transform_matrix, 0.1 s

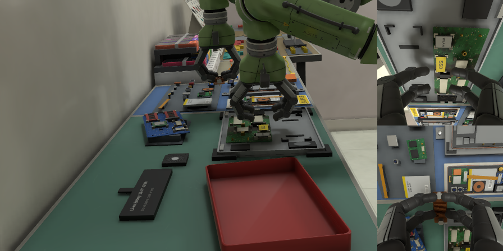R 484 -163 76, 0 -6 -100, -100 1 0, 6, tips 18 -12 130, 18 10 130, -18 16 130, -18 -16 130. L 384 62 36, 0 -23 -97, 100 -1 1, 37, tips 18 27 131, 18 -27 131, -18 -26 130, -18 26 130. Base. Camera 419 1044 324, 12 -95 -29, -99 -10 -8
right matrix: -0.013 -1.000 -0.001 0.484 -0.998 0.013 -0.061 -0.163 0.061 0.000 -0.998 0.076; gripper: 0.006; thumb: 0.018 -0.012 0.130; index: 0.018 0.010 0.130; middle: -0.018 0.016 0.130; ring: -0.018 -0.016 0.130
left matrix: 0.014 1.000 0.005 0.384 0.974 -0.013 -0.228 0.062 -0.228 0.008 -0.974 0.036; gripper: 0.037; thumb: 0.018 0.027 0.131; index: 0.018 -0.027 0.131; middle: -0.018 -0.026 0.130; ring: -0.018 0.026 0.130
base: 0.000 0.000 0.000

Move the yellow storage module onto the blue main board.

right matrix: -0.013 -1.000 0.000 0.484 -0.998 0.013 -0.062 -0.163 0.062 0.000 -0.998 0.076; gripper: 0.000; thumb: 0.018 0.003 0.119; index: 0.018 -0.012 0.113; middle: -0.018 -0.007 0.116; ring: -0.018 0.008 0.115
left matrix: 0.014 1.000 0.005 0.385 0.974 -0.013 -0.228 0.062 -0.228 0.008 -0.974 0.036; gripper: 0.035; thumb: 0.018 0.023 0.131; index: 0.018 -0.024 0.130; middle: -0.018 -0.023 0.130; ring: -0.018 0.023 0.130
